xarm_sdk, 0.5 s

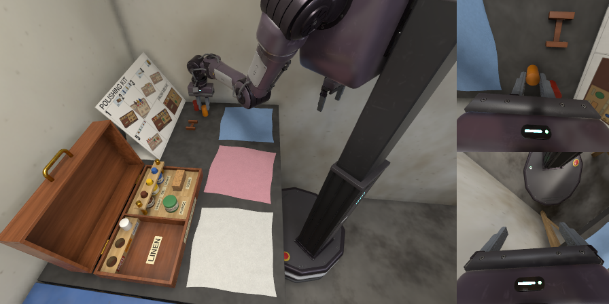R 153 -190 933, 0 0 -100, 0 100 0, 110. L 557 193 870, -1 0 -100, 74 68 -1, 27. Base. Camera -237 602 1508, 56 -37 -74, -60 -80 -5
right.set_servo_cartesian([152.9, -189.7, 932.8, 179.9, -0.1, -180.0])
right.set_gripper_position(850)
left.set_servo_cartesian([557.5, 193.2, 869.6, -179.6, 0.0, 132.7])
left.set_gripper_position(212)
base.move(0.0, 0.0, 0.0)

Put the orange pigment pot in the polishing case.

right.set_servo_cartesian([152.8, -189.6, 932.8, 179.9, -0.1, -180.0])
left.set_servo_cartesian([550.5, 198.6, 897.4, -179.6, -0.1, 132.9])
left.set_gripper_position(0)
